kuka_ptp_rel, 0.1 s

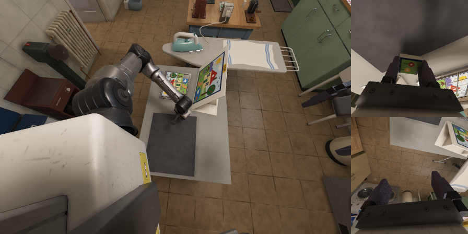R joints 118 8 -94 80 -63 95 -108, 499 43 589, 0 0 -100, 0 100 0, 94. L joints 21 65 -67 118 45 -71 87, 292 339 63, -3 5 -100, -51 86 5, 45. Torso joints 550. Base. Head 75 69. Camera 175 54 814, 9 35 -93, 97 -26 0

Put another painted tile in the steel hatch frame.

L: PTP_REL {A1 0.13, A2 1.11, A3 1.54, A4 -3.70, A5 3.46, A6 1.60, A7 0.25}
L: GRIP(35.9)
